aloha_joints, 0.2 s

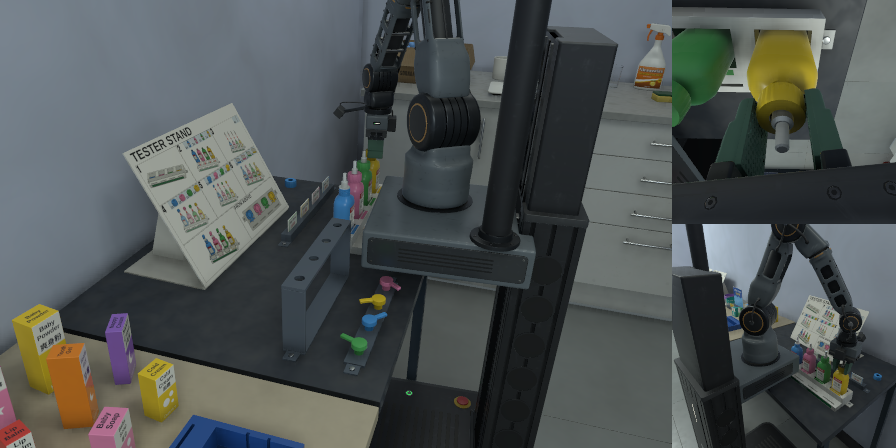R joints 58 14 135 1 31 -65, 230 -267 146, 0 1 -100, 12 -99 0, 32. Torso joints 545. Base. Camera 29 1121 609, 19 -88 -44, -97 -22 2
[1.006, 0.251, 2.348, 0.011, 0.546, -1.140, 0.35, 0.545, 0.000, 0.000, 0.000]

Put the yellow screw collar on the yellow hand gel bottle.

[0.995, 0.251, 2.358, 0.005, 0.536, -0.634, 0.24, 0.545, 0.000, 0.000, 0.000]
